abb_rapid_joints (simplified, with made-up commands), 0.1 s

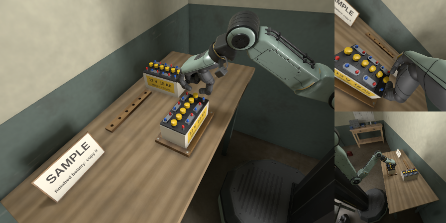R joints -21 -10 135 -17 -91 15, 455 93 119, 0 -9 -100, 100 -2 0, 15, tips 21 31 128, 24 78 130, 8 53 79, -14 50 70. Torso joints 678. Base. Camera 239 571 539, 42 -58 -70, -85 -52 -9
MoveAbsJ [-21.2,-9.7,134.7,-17.3,-91.4,14.9], v10, fine, tool0;
g_MoveTo 14.9;
Set_thumb [21.0,31.1,128.0];
Set_index [23.8,77.6,130.2];
Set_middle [8.3,52.6,79.0];
Set_ring [-13.5,50.5,70.4];
Set_torso [677.8];
Set_base [0.0,0.0,0.0];

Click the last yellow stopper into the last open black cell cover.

MoveAbsJ [-20.1,-7.6,138.0,-16.8,-96.3,12.4], v150, fine, tool0;
g_MoveTo 28.8;
Set_thumb [21.0,21.1,131.0];
Set_index [21.8,88.6,130.2];
Set_middle [8.3,52.6,86.0];
Set_ring [-13.5,48.5,78.4];
Set_base [0.1,0.0,0.0];
